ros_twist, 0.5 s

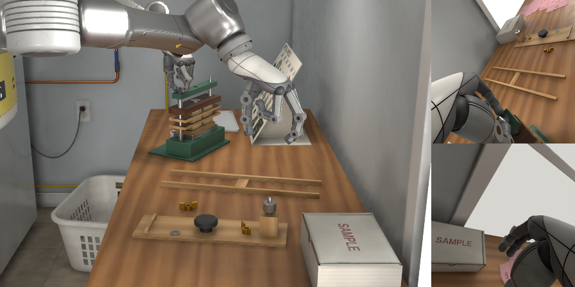R 703 -296 302, 0 0 -100, 86 -51 0, 66, tips 12 10 134, 26 92 136, 7 92 135, -11 44 71. L 493 436 207, 0 -1 -100, -70 71 0, 3, tips 18 -43 122, 17 -75 124, 7 -48 70, -11 -45 62. Base. Camera 602 -1417 639, 0 95 -31, 100 0 0

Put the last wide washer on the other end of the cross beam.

right_twist: {linear: {x: 0.000, y: 0.000, z: 0.000}, angular: {x: 0.00, y: 0.00, z: 0.00}}
right_gripper: {position: 0.066}
right_thumb: {thumb_x: 0.000, thumb_y: 0.000, thumb_z: 0.000}
right_index: {index_x: 0.000, index_y: 0.000, index_z: 0.000}
right_middle: {middle_x: 0.000, middle_y: 0.000, middle_z: 0.000}
right_ring: {ring_x: 0.000, ring_y: 0.000, ring_z: 0.000}
left_twist: {linear: {x: 0.000, y: 0.000, z: 0.002}, angular: {x: 0.00, y: 0.00, z: 0.00}}
left_gripper: {position: 0.018}
left_thumb: {thumb_x: -0.005, thumb_y: 0.030, thumb_z: 0.001}
left_index: {index_x: -0.003, index_y: -0.017, index_z: 0.002}
left_middle: {middle_x: 0.000, middle_y: 0.001, middle_z: 0.014}
left_ring: {ring_x: 0.000, ring_y: 0.002, ring_z: 0.011}
cmd_vel: {linear: {x: 0.000, y: 0.000}, angular: {z: 0.000}}
